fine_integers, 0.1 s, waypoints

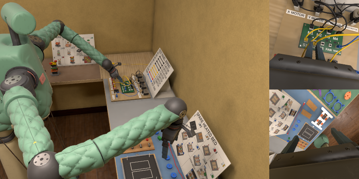R 730 -594 434, 0 0 -100, -65 -76 0, 110. L 683 550 64, 58 0 -81, -1 -100 0, 11. Base. Camera 423 -1307 1246, 17 81 -56, 98 -19 2
73034,-59446,43354,29503,-10793,-28,11000,68349,55048,6374,29914,-182,9557,1069,0,0,0

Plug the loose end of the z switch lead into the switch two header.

72917,-59427,43439,29510,-10796,-16,11000,68303,55041,6517,29920,-147,9527,0,6,-3,-13
